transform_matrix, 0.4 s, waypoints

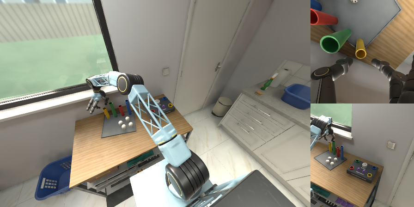R 910 326 207, 4 9 -100, -43 90 6, 49, tips 0 -37 176, 30 125 157, 0 35 178, -30 125 157. Base. Camera 14 168 939, 65 -31 -69, -43 -90 0
matrix: -0.901 -0.432 0.043 0.910 -0.428 0.900 0.085 0.326 -0.076 0.058 -0.995 0.207; gripper: 0.049; thumb: 0.000 -0.037 0.176; index: 0.030 0.125 0.157; middle: 0.000 0.035 0.178; ring: -0.030 0.125 0.157
base: 0.000 0.000 0.000

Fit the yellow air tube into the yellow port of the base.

matrix: -0.900 -0.432 0.047 0.911 -0.428 0.900 0.088 0.327 -0.080 0.059 -0.995 0.190; gripper: 0.050; thumb: 0.000 -0.038 0.176
